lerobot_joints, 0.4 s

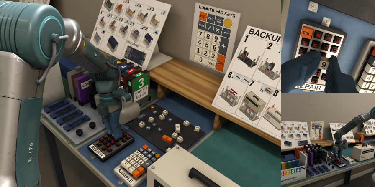R joints -35 23 110 -11 52 -143, 442 245 54, 2 -17 -98, 10 -98 17, 14. Torso joints 41. Base. Camera 72 -344 699, 52 64 -57, 78 -63 0
{"j1.pos": -35.3, "j2.pos": 22.9, "j3.pos": 110.0, "j4.pos": -11.1, "j5.pos": 52.3, "j6.pos": -143.1, "grip.pos": 16, "t1.pos": 41.0, "forward.pos": 0.0, "left.pos": 0.0, "turn_left.pos": 0.0}

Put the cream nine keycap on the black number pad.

{"j1.pos": -35.2, "j2.pos": 23.9, "j3.pos": 110.5, "j4.pos": -11.3, "j5.pos": 50.9, "j6.pos": -142.8, "grip.pos": 9, "t1.pos": 41.0, "forward.pos": 0.1, "left.pos": 0.1, "turn_left.pos": 0.0}
